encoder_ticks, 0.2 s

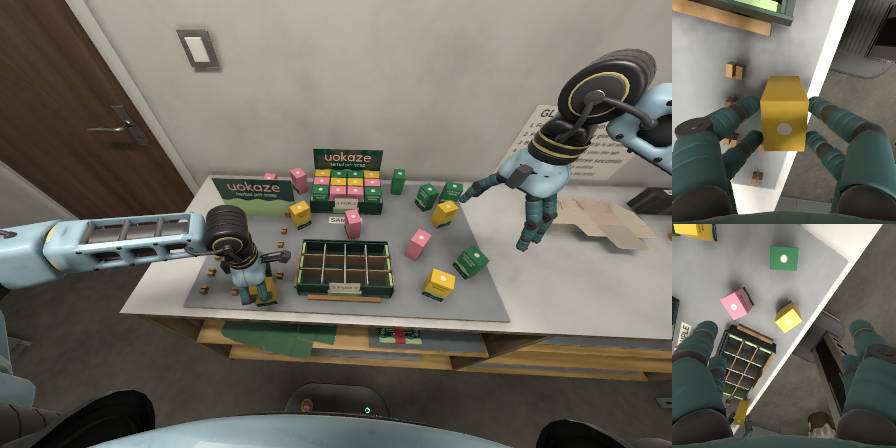R joints 102 67 -84 109 -80 104 14, 434 -291 293, 0 0 -100, -87 -50 0, 112, tips 19 -66 131, 19 66 131, -19 66 131, -19 -66 131. L joints 83 63 -102 129 -104 78 -98, 356 201 91, 0 0 -100, -97 -23 0, 40, tips 18 27 131, 19 -29 131, -19 -29 131, -19 29 131. Torso joints 717. Base. Head 3 50. Camera 130 4 613, 64 3 -77, 5 -100 0
3204,2806,1093,3293,1139,3232,2212,112,19,-66,131,19,66,131,-19,66,131,-19,-66,131,2995,2761,887,3520,861,2937,931,40,18,27,131,19,-29,131,-19,-29,131,-19,29,131,717,0,0,2048,2083,2618

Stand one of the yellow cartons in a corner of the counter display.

3204,2805,1093,3292,1139,3232,2211,112,19,-66,131,19,66,131,-19,66,131,-19,-66,131,2992,2760,886,3519,857,2934,931,29,18,21,131,19,-23,131,-19,-24,131,-19,24,131,717,0,0,2048,2083,2618
